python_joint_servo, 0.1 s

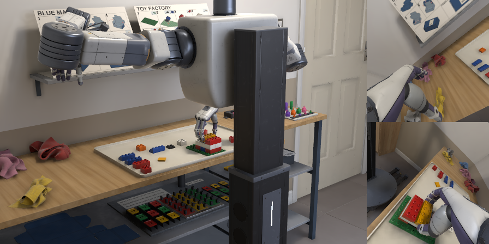R joints 51 62 -84 105 101 -47 -67, 401 -208 75, -1 0 -100, -6 100 0, 57, tips 15 9 124, 24 81 125, 6 81 125, -11 42 56, -22 42 51. L joints 67 106 -51 137 85 -66 37, 379 381 397, 0 0 -100, -100 0 0, 96, tips 15 12 123, 21 -106 124, 4 -106 125, -13 -107 122, -28 -104 102. Torso joints 785. Base. Camera -1052 956 658, 78 -56 -27, -59 -81 -3
right.servo_j([0.895, 1.078, -1.460, 1.830, 1.767, -0.826, -1.163])
right.gripper.move(0.057)
right.move_thumb(0.015, 0.009, 0.124)
right.move_index(0.024, 0.081, 0.125)
right.move_middle(0.006, 0.081, 0.125)
right.move_ring(-0.011, 0.042, 0.056)
right.move_little(-0.022, 0.042, 0.051)
left.servo_j([1.166, 1.856, -0.887, 2.390, 1.488, -1.155, 0.649])
left.gripper.move(0.096)
left.move_thumb(0.015, 0.012, 0.123)
left.move_index(0.021, -0.106, 0.124)
left.move_middle(0.004, -0.106, 0.125)
left.move_ring(-0.013, -0.107, 0.122)
left.move_little(-0.028, -0.104, 0.102)
torso.move(0.785)
base.move(0.000, 0.000, 0.000)

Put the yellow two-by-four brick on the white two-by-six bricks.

right.servo_j([0.888, 1.075, -1.457, 1.819, 1.785, -0.827, -1.171])
right.gripper.move(0.043)
right.move_thumb(0.019, 0.051, 0.114)
right.move_index(0.022, 0.058, 0.121)
right.move_middle(0.005, 0.060, 0.119)
right.move_ring(-0.011, 0.043, 0.056)
left.servo_j([1.166, 1.857, -0.887, 2.390, 1.488, -1.154, 0.649])
